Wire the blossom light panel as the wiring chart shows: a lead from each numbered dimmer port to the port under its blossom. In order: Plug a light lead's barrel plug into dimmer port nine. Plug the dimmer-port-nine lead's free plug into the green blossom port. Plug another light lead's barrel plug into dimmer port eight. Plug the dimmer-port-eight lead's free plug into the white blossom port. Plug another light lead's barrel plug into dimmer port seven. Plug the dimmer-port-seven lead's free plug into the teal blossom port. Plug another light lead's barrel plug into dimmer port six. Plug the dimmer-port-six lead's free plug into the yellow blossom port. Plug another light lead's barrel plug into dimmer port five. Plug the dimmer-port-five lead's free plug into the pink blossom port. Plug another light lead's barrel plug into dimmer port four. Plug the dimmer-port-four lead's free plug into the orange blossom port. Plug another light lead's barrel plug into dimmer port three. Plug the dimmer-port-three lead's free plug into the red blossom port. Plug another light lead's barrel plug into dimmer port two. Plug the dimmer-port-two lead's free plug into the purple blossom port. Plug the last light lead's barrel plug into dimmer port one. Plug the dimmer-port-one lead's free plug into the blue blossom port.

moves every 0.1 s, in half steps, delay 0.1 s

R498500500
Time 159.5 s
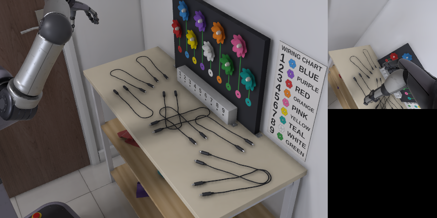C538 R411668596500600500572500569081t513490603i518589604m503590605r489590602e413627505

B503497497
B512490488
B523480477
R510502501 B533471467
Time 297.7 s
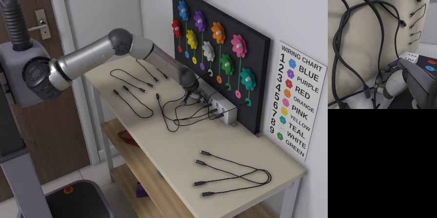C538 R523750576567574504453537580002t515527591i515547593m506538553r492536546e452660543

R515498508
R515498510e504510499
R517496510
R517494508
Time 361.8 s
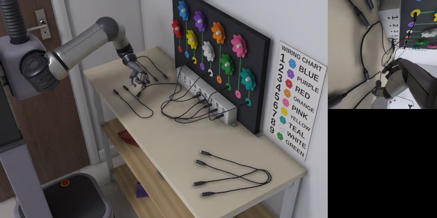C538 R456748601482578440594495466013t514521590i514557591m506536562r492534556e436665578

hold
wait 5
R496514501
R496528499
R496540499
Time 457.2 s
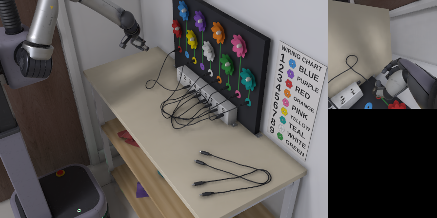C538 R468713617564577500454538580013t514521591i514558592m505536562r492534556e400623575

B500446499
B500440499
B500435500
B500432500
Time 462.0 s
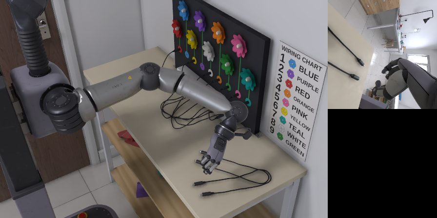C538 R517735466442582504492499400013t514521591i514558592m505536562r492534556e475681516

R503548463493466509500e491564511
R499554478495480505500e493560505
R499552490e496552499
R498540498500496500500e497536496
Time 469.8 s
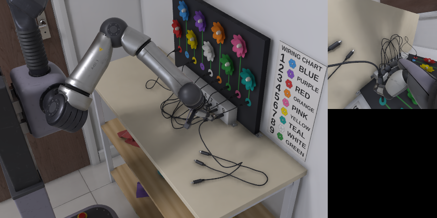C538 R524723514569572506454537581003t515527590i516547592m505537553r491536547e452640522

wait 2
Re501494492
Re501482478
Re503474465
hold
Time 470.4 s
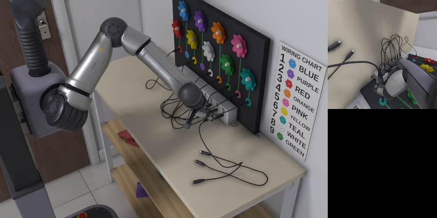C538 R524723514569572506454537581003t515527590i516547592m505537553r491536547e452638519

hold
hold
hold
R498498502 B500504500
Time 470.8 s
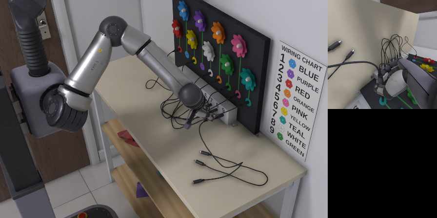C538 R524723514569572506454537581003t515527590i516547592m505537553r491536547e452637517

B500513500
Rt500505498 B500526500
B500539500
B500550500
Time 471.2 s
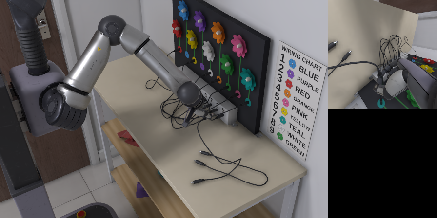C538 R521723520569572506454537581003t515527590i516547592m505537553r491536547e447637526

B501558500
B501563500
B500565500
B500564500
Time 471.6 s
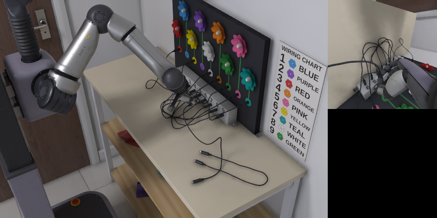C538 R509723543569572506454537581003t515527590i516547592m505537553r491536547e435637549

B500560500
B500553501
B500544501
B500532500
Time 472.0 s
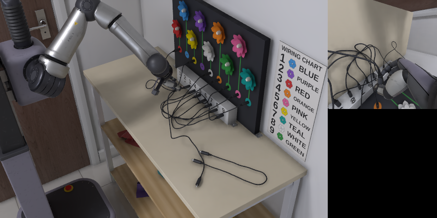C538 R496723565569572506454537580003t515527590i516547592m505537553r491536547e423637569

B500519500
hold
hold
hold
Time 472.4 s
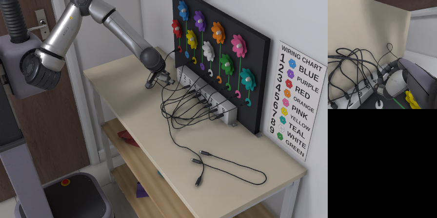C538 R493723571569572506454537580003t515527590i516547592m505537553r491536547e421637573

hold
hold
R496498503
hold
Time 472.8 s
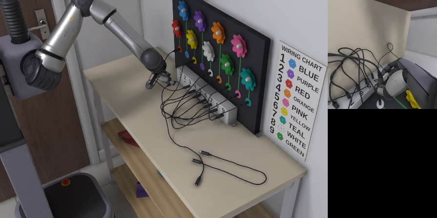C538 R493723570569572506454537581003t515527590i516547592m505537553r491536547e421637573

hold
hold
R492498513t499504498e495492495
R485498526e488482487
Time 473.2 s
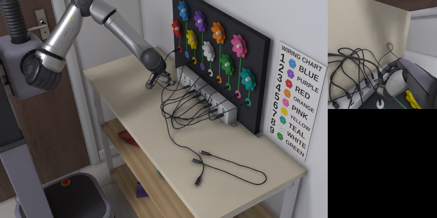C538 R493723570569572506454537581003t515527590i516547592m505537553r491536547e421636573

R476498546e480474485
R468498563e473470481
R459500584e469468480
R455504599e475470477
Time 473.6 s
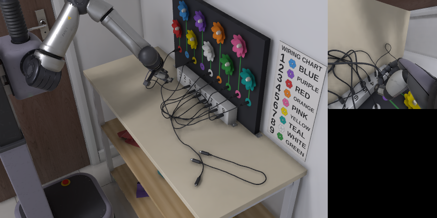C538 R489723578569572506454537581003t513527590i516547592m505537553r491536547e417632570

R459524600e494486487
R474552592e517514506
R498588573e549548522
R520610556e568574529
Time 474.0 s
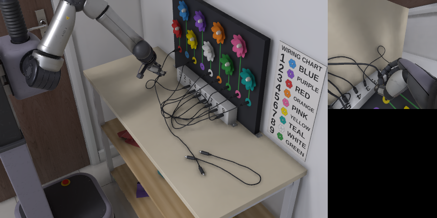C538 R483729595569572506454537581003t513527590i516547592m505537553r491536547e419633570

R543606547500500500500t501505499i501494497e572584527
R558586543t501506498i501493496
R564558542t502508497
R561538536t502509496i502492495
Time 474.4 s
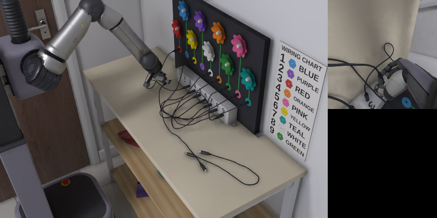C538 R491746603569572506454538580002t513527590i515547592m505537553r491536547e430647574

R548522528t502510496i502491494
R533512520i502490494
R518504512t502511495i501489494
Rt502508497i501492496
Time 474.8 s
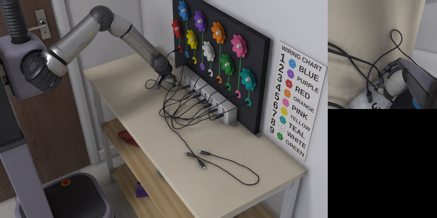C538 R499751608569572506454537580002t513528590i516547592m505537553r491536547e433654576

Rt502505498i500494497
hold
hold
Rt501506498
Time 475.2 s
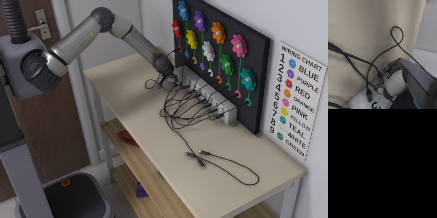C538 R500751608569572506454538580002t514527590i516547592m505537553r491536547e433654576

hold
hold
hold
hold
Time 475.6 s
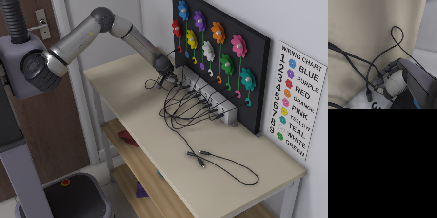C538 R500751608569572506454538580002t514527591i516547592m505537553r491536547e433654576

hold
hold
R500498502495504507500
R502498502492508513500
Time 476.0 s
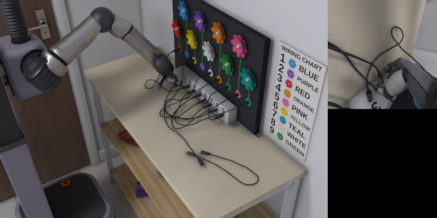C538 R500751608569572506454537580002t514527591i516547592m505537553r491536547e433655576

R503498504492508515500
R504498503493506511500
R504498503
R507498505
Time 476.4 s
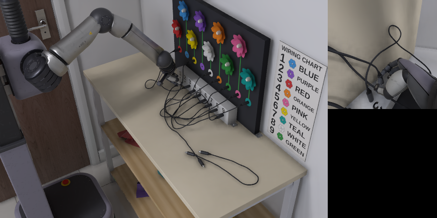C538 R500751609563577500454538581002t514527591i516547592m505537553r491536547e432657580

R507498505
R505496505
R503496504
R501496504
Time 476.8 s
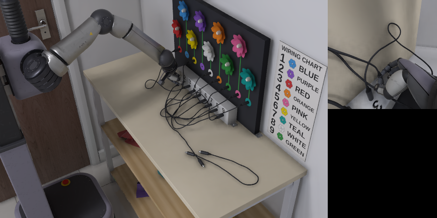C538 R502751609563578499454538581002t514527591i516547592m505537553r491536547e432658580

hold
hold
hold
hold
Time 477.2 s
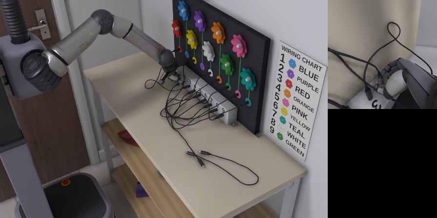C538 R502751610563578499454538581002t514527591i516547592m505537553r491536547e432658580

R498496502t501509496i501492495
R498494502t502510495i502490494
R501494504t501512495i502489494
R504494503t502514493i503487492
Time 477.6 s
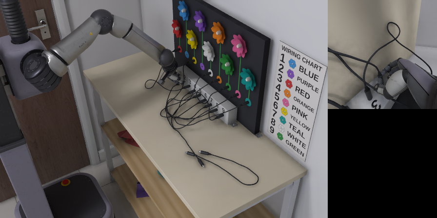C538 R502750610563578499454538581002t514527591i515547592m505537553r491536547e432658580

R506494503t502516492i503486490
R508496501t502518491i502484489
R510498501t503519489i504482487
R512500500t503521487i505481485
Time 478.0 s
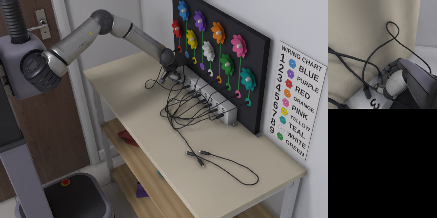C538 R502750610563578499454538580002t514528591i516547592m505537553r491536547e432659580

R514500502
R515500504
R515498506
R515496508
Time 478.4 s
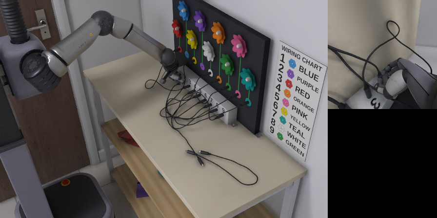C538 R503750610563578500454538580002t515528591i515547592m505537553r491536547e433660581

R517496508
R517496506
R514494502
hold
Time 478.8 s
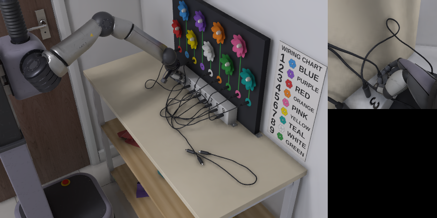C538 R504750611563578499454538580002t516528591i515547592m505537553r491536547e433661581

R514494500
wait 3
R512494502
hold
hold
R506496501
R498498500
R496498499
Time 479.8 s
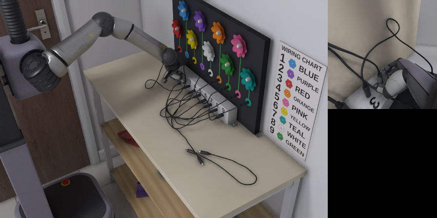C538 R504750611563578499454538580002t516528591i515547592m505537553r491536547e433661581

R494498499
hold
R494498499t501517490i504483488m500501499
Rt500514493i503486492
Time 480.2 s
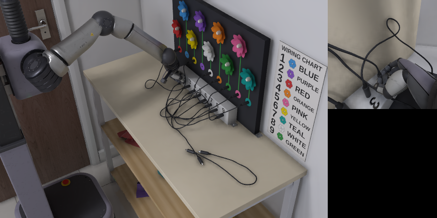C538 R504750611563577499454538581002t516528591i515547593m505538553r491536547e433660581

Rt501516492i503485490
Rt502518490i504483488
Rt502516491i504484489
Rt502518489i504482487
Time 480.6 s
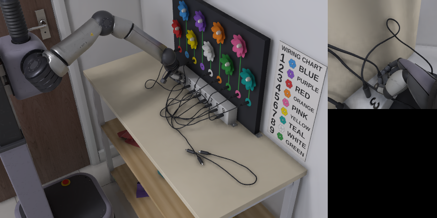C538 R504750611563578499454538581002t515528591i515547593m505538552r491536547e433660581

Rt503520488i505481486
Rt503522486i505480484
Rm500499501
Rt502516491i504486489m500499503r500499502
Rt501504497i501499496m500498506r500499504
Rt500495500i499509498m500499505r500497506
Rt500493500i499510499r500498506
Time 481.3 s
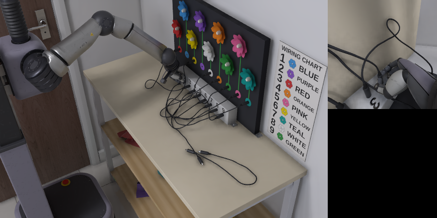C538 R504750611563578499454538581002t515528591i515548592m505536556r492535550e432660581

Rt499492500i498510500m500500502r500499505
Rt499496500i499504500m500500504
Rt500499500m500500504
Ri500499500
